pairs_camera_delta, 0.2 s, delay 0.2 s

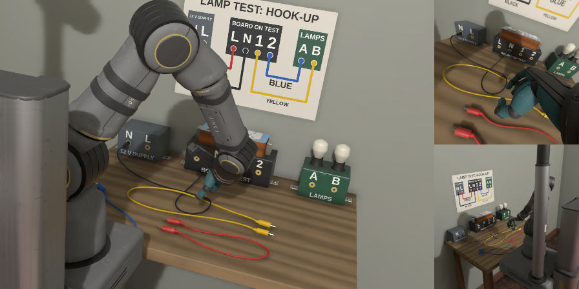R -34 115 1159, -56 71 44, 38 -25 89, 14, tips 14 21 90, 14 58 91, 6 36 62. Base. Camera 596, 13 -93 -35

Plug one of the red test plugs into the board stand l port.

position x=-32 y=+31 z=-7 rotation rx=+0.7 ry=-7.2 rz=-2.5 middle middle_x=+0 middle_y=+0 middle_z=+0 | base forward=+0 left=+0 turn_left=+0.0
